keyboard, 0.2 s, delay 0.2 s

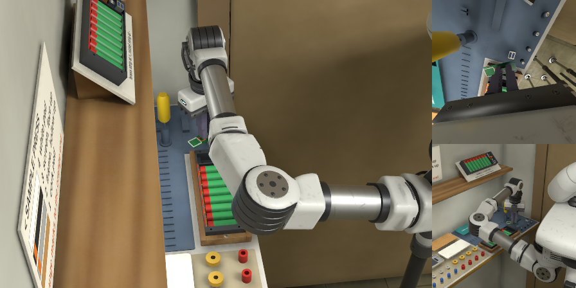R -21 964 1078, 0 100 0, 79 0 61, 10. Camera 1021, 0 68 73, 100 0 0

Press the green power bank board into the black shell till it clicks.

> d8 f3 s16 e10 x10
